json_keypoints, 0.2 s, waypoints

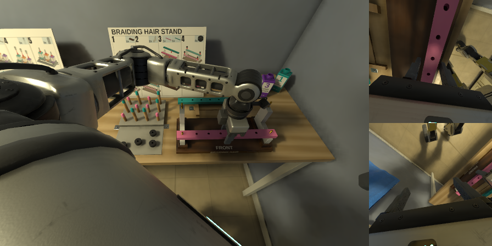R 295 -187 292, 0 0 -100, 0 100 0, 110. L 403 89 73, 0 0 -100, -79 -61 0, 46. Base. Head 37 53. Camera 100 45 490, 49 37 -79, 60 -80 0
{"right": {"points": [295.3, -187.0, 411.7, 295.2, -251.9, 291.6, 295.3, -121.9, 291.7]}, "left": {"points": [403.0, 88.4, 192.9, 376.6, 68.2, 73.0, 429.1, 108.8, 72.9]}, "base": [0.0, 0.0, 0.000], "head": [0.645, 0.918]}

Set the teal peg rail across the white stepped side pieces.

{"left": {"points": [406.4, 90.8, 219.9, 379.7, 70.6, 100.0, 432.3, 111.2, 99.9]}, "base": [0.0, 0.1, 0.000]}
